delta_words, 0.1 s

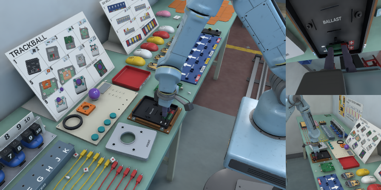R 85 642 653, 0 100 0, 44 0 90, 20. Camera 680, 0 65 76, 100 0 0

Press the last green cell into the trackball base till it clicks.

R right 0 tipaway 0
